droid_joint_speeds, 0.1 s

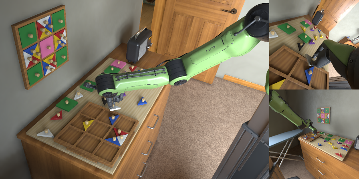R joints 19 33 65 -112 126, 378 -509 85, -2 -2 -100, -82 -58 3, 2, tips 15 35 125, 15 61 126, 7 43 72, -10 40 64. Torso joints 877. Base. Camera 783 179 802, -48 -63 -61, -84 53 11

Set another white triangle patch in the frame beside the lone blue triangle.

[-0.09, 0.04, 0.12, -0.03, 0.00, 1.00, 0.000, 0.000, 0.000, 0.000, 0.000, 0.000, 0.000, 0.000, 0.000, 0.000, 0.000, 0.000, 0.000, 0.001, 0.000, 0.02]
